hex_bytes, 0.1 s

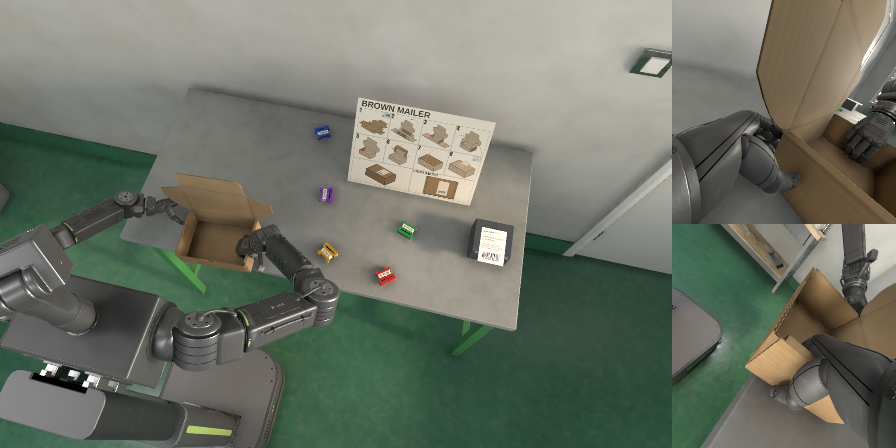R -310 1444 539, 10 100 -1, -96 10 26, 9, tips 12 27 104, 18 48 103, 4 50 103, -10 51 102, -23 51 91. L -508 1404 663, 72 46 -52, -60 4 -80, 39, tips 9 -15 104, 17 -68 105, 3 -65 105, -11 -65 102, -23 -67 92. Base. Camera 2237, -2 91 41, 100 3 0

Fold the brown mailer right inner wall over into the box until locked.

7FE7F97E57BC801801E498108337F580080D8078008008007F97F28008008008008117FE809800800800FFF7FA81B8138008008007FF81480080082F80080082C800800800800
